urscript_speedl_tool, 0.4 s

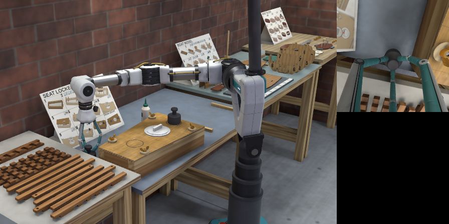R -352 910 1791, 0 100 0, 62 0 -78, 31, tips 0 -22 200, 19 11 200, -19 11 200. Base. Camera 971, 0 37 93, 100 -1 0

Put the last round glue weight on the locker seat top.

speedl(in_tool([0.000, 0.000, 0.000, 0.00, 0.00, 0.00]), a=5)
rq_move(249)
set_thumb([0.000, 0.017, 0.000])
set_index([-0.016, -0.009, 0.000])
set_middle([0.013, -0.009, 0.000])
set_base([0.000, 0.000, 0.000])
